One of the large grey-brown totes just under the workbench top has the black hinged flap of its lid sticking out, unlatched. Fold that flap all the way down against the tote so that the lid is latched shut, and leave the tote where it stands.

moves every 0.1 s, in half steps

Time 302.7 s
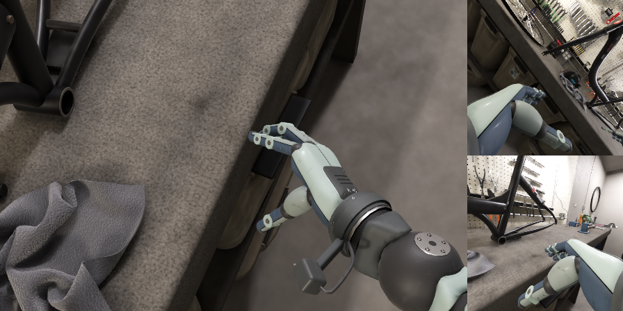C567 R491647300427566517499474597080t513490603i518589604m503590605r489590602e565573269 L527652177473495596591467524080t513510603i518411604m503411605r489410602e623624107

R502500501 L502498501
Rt506503501i500503499m500501500
Rt531522501i501508497m500508499r500503499
Rt549548489i503521488m500521494r499511496
Rt542569472i504526481m500528489r497523487
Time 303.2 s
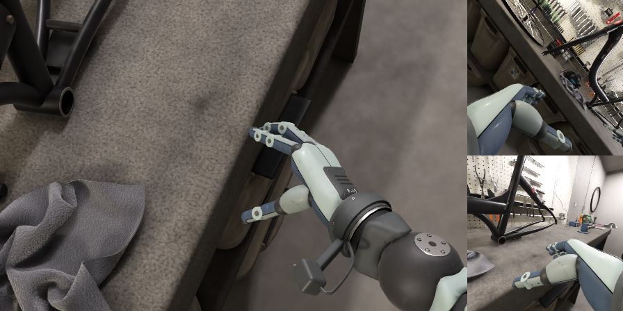C567 R491647300427566517499474597077t543509604i519598601m503599604r489594601e565573269 L527652177473495596591467524080t513510603i518411604m503411605r489410602e623624107

Rt509575461i504523481m500525486r496526483
Rt489553469i502512488m500518487
Rt482528484i501506493m501510491
Rm501506494r499504496
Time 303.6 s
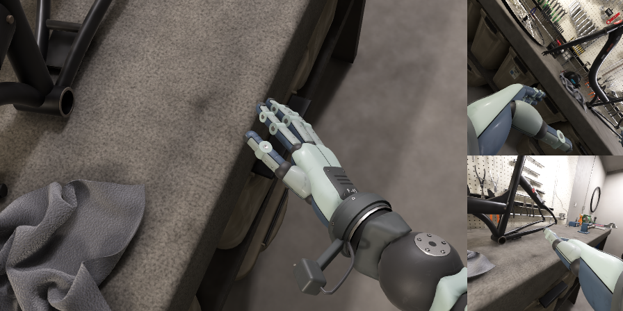C567 R491647300427566517499474597027t554582565i522617585m503626588r485619585e565573269 L527652177473495596591467524080t513510603i518411604m503411605r489410602e623624107

Rt493505498
R506522515504502493500m500501499
R510558535511504483500
R514582548515504476500t499501499 L500500503
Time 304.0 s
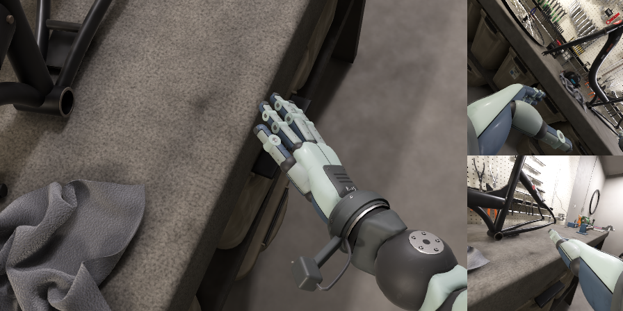C567 R492653304432570521498470595024t548587563i522618585m504629586r485622582e560576268 L527652177473495596591467524080t513510603i518411604m503411605r489410602e623624107

R517588551516504474500t499501499
R521588549516504477500
R526586547517502480500
R528586547518502479500
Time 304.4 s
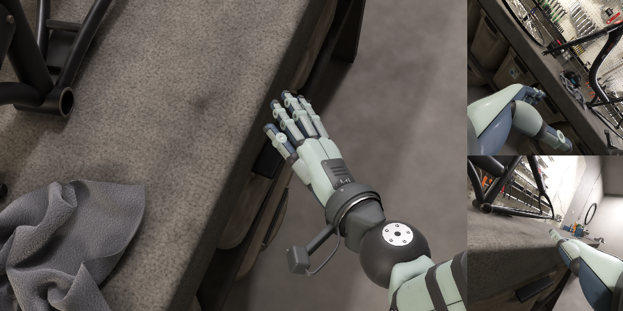C567 R497673315445578532494459591023t547587562i522618585m504629586r485622582e542589265 L527652177473495596591467524080t513510603i518411604m503411605r489410602e623624107

R530586546519500480500t501500500e420594490
R530586546520498483500
R531588544521496484500
R535586542526492485500e447652458
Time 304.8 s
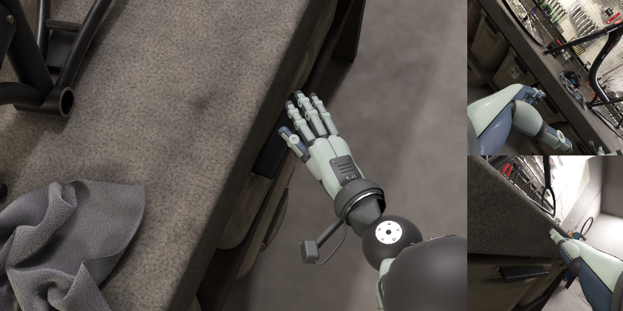C567 R503693325456579544486446583023t548587562i522618585m504629586r485622582e525613262 L527652177473495596591467524080t513510603i518411604m503411605r489410602e623624107

R539586538527488486500t499500500e471676432
R540580531529484487500e497684435 Le497500500
R540570523527482489500e522678448
R537556518526480491500e540658461
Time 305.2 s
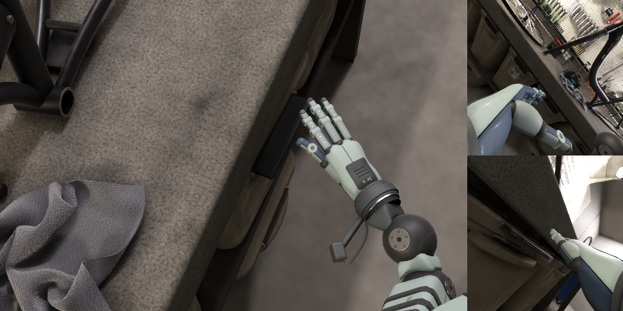C567 R511709332457572555472432567024t548587562i522618585m504629586r485622582e523652249 L527652177473495596591467524080t513510603i518411604m503411605r489410602e623624107

R532544511526478491500t498501500e553638471
R527536505520478491500e558614478
R523528498515480494500t501500500e557588482
R515518497508488496500t501500500e541554488
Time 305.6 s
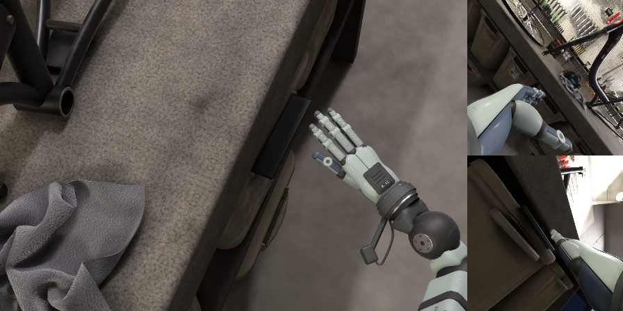C567 R516717333452565558457424550023t546588562i522618585m504629586r485622582e536678244 L527652177473495596591467524080t513510603i518411604m503411605r489410602e623624107

R507508498i500503497e518520494
R503502500500498500500e500502500
R502500501t501499500e499500502
hold
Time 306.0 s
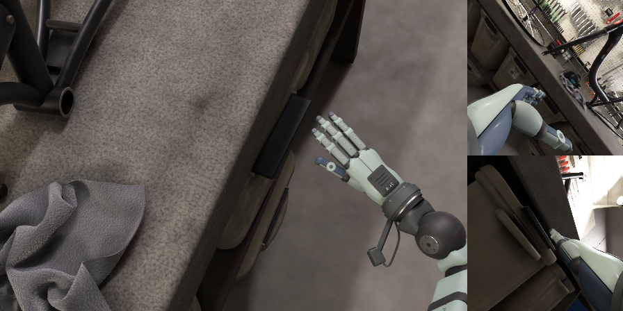C567 R517718333451565558456424547024t547587562i522620582m504629586r485622582e538681243 L527652177473495596591467524080t513510603i518411604m503411605r489410602e623624107

Rt499500500i500501499
Rt499500500
R486498507502498501500
R464498515503492503500
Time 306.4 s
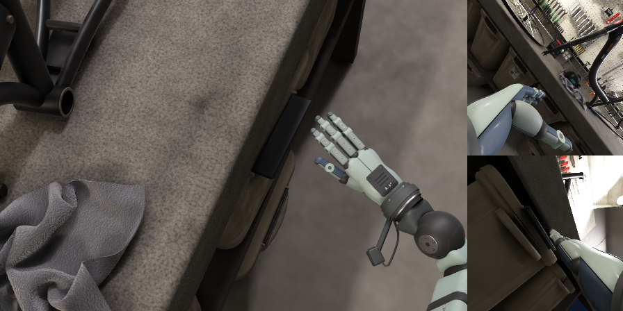C567 R515718333450564558456423547025t547587562i522621581m504629586r485622582e538681243 L527652177473495596591467524080t513510603i518411604m503411605r489410602e623624107

R450500516503490503500
R449500512
R464514506
R489538501
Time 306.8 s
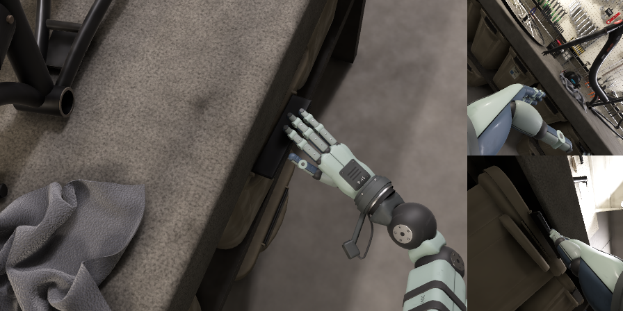C567 R505720335447563557455422544025t546587562i522621581m504629586r485622582e535680247 L527652177473495596591467524080t513510603i518411604m503411605r489410602e623624107

R504548498i500498502
R510546498
R496540505i501498501
R472528515i501501499
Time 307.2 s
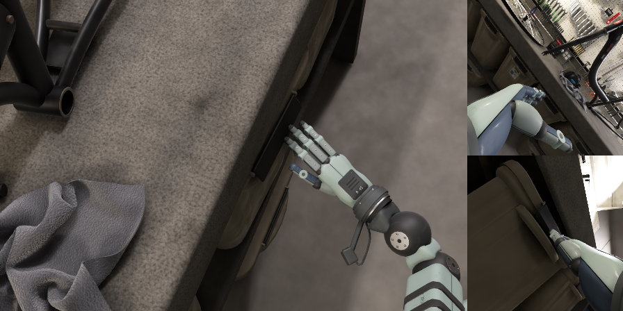C567 R505729335447563557455422544025t546587562i522620582m504629585r485622582e538685249 L527652177473495596591467524080t513510603i518411604m503411605r489410602e623624107

R469518516i501501499
R484506510
Ri500500499
Ri499500500m503496504
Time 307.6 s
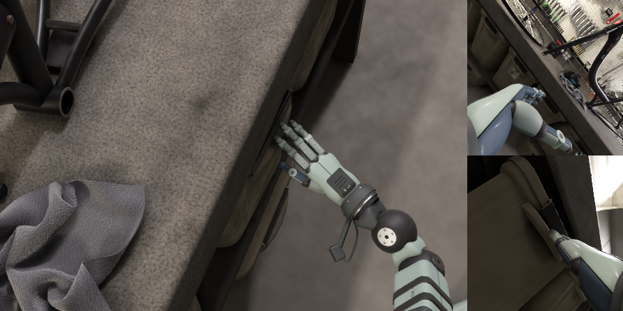C567 R501731337446562557456422543027t546587562i523621581m501632582r485622582e537686252 L527652177473495596591467524080t513510603i518411604m503411605r489410602e623624107

Ri500499501m504496505
R512500495i500499501
R537500484
R560496472m501498502
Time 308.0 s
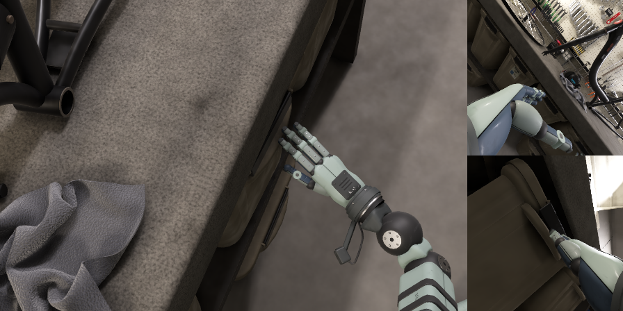C567 R505732335447563557455422544024t546587562i522620581m505628586r485622582e538686250 L527652177473495596591467524080t513510603i518411604m503411605r489410602e623624107

R576494465m499500500
R579492462m499501499
R571490465m499501499e539512462
R548492477e535508467
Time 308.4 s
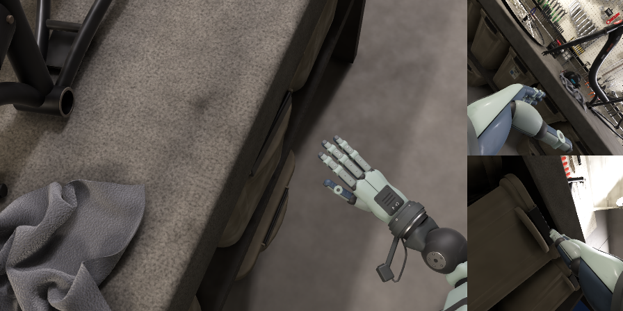C567 R521730327447563556455422544025t546587562i522620581m504629586r485622582e546689243 L527652177473495596591467524080t513510603i518411604m503411605r489410602e623624107

R519496493e516504484
R504500501
hold
hold
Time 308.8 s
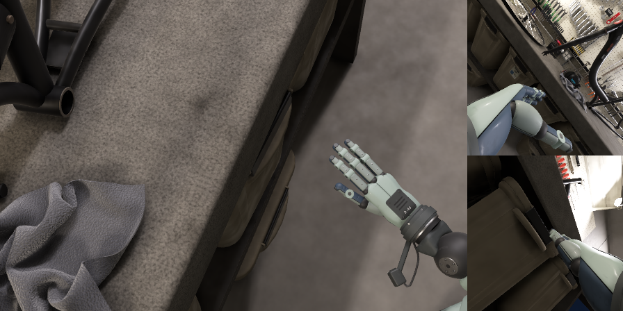C567 R523730326447563556455422544025t546587562i522620581m504628586r485622582e548690241 L527652177473495596591467524080t513510603i518411604m503411605r489410602e623624107

hold
R502500501
R503500503
hold
hold
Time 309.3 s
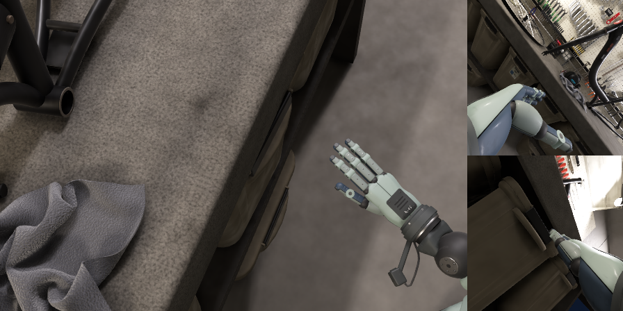C567 R524730326447563556455422544025t546587562i522620581m504628586r485622582e548690241 L527652177473495596591467524080t513510603i518411604m503411605r489410602e623624107

hold
hold
hold
hold
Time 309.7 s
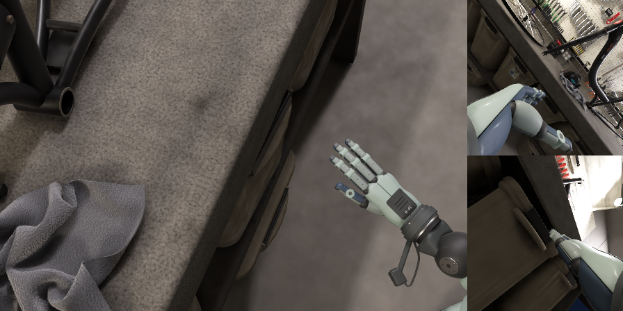C567 R524730326447563556455422544025t546587562i522620581m504628586r485622582e548690241 L527652177473495596591467524080t513510603i518411604m503411605r489410602e623624107

hold
hold
hold
hold
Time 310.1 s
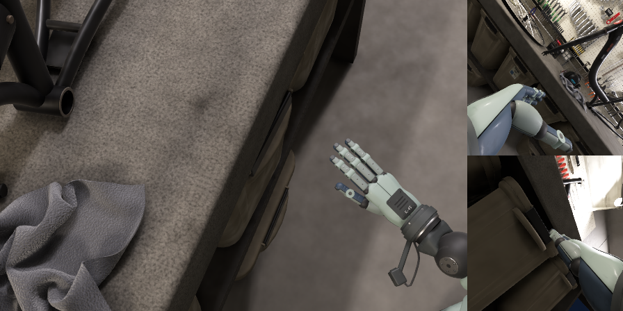C567 R524730326447563556455422544025t546587562i522620581m504628586r485622582e548690241 L527652177473495596591467524080t513510603i518411604m503411605r489410602e623624107

done
